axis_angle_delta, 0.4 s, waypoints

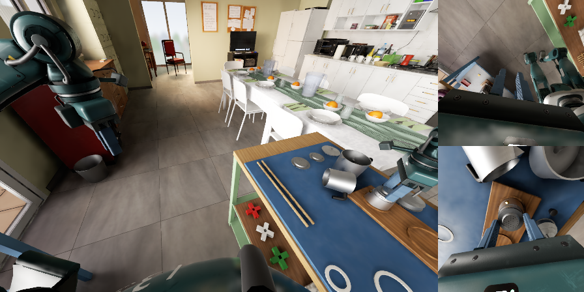R 490 -475 910, -1 2 -100, 88 -48 -2, 52. L 334 320 1095, -1 1 -100, -41 -91 0, 23. Base. Head 11 39. Camera 114 16 1315, 77 15 -62, 19 -98 0

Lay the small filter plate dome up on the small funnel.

right position: 0.0 0.0 -0.1; rotation: 0.23 0.91 0.33 0.1; gripper: 6.5
left position: 0.0 0.0 0.0
base: 0.0 0.0 0.0
